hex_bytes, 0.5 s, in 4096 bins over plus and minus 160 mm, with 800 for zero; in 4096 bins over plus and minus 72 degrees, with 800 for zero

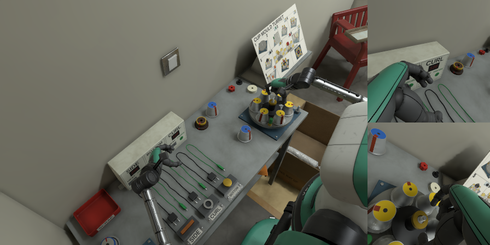R 339 878 812, 0 100 0, -51 0 86, 36, tips 15 12 112, 15 82 114, 6 43 69, -10 40 60, -21 40 55. L -119 837 502, 61 71 35, 50 0 -87, 54, tips 15 -12 125, 24 -81 126, 7 -81 125, -10 -40 66, -22 -39 59. Base. Camera 1000, -8 78 62, 100 10 0

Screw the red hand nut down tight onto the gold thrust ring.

8018037D580080080094E8057E08337F182C83980080A81E80280A81C7FB7FF8128008008008008008006F2800800800800800800800800800800800800800800800800800800
